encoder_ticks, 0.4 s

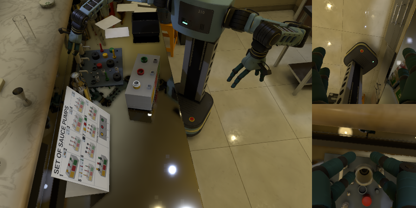R joints 105 76 -109 80 -107 69 -37, 540 -577 176, 32 -32 -89, -71 -70 -1, 20, tips 19 -19 131, 19 17 130, -19 22 132, -19 -22 131. L joints 126 72 -100 99 -75 112 -15, 422 378 338, -1 0 -100, 73 -69 0, 112, tips 19 66 131, 19 -66 131, -19 -66 131, -19 66 131. Torso joints 689. Base. Camera 1162 379 1000, -52 -31 -80, -51 86 0
3237,2911,813,2956,831,2830,1632,20,19,-19,131,19,17,130,-19,22,132,-19,-22,131,3476,2870,915,3172,1195,3326,1879,112,19,66,131,19,-66,131,-19,-66,131,-19,66,131,689,0,0,2048

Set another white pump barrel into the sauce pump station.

3354,2919,848,3084,839,2997,1660,25,19,-21,131,19,20,131,-19,20,132,-19,-20,131,3477,2869,915,3170,1195,3327,1878,112,19,66,131,19,-66,131,-19,-66,131,-19,66,131,688,0,0,2048
